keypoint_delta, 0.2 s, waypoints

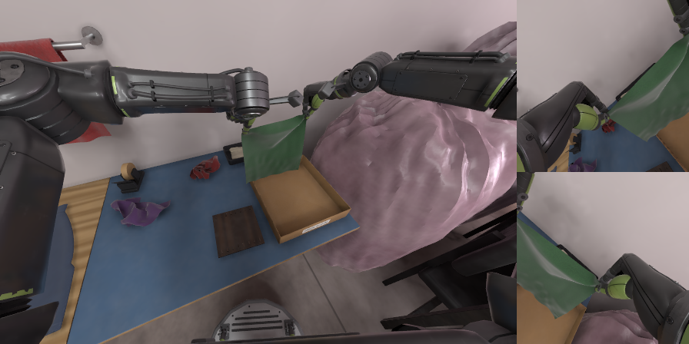R 163 287 544, -9 97 23, -51 -25 83, 0, tips 16 41 126, 16 52 126, 7 45 63, -10 43 56, -22 41 51. L -41 291 459, -10 97 23, 21 25 -95, 0, tips 14 -42 124, 18 -51 126, 6 -45 63, -10 -43 56, -22 -42 51. Base. Head -3 46. Camera 1424, 0 72 69, 100 0 0

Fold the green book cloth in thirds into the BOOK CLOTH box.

R500500500t501525490i505475489m500500500r500500500l500500500 L500500500501501496499499504t503479491i502521490m500500500r500500500l500500501 B500500500 E500500
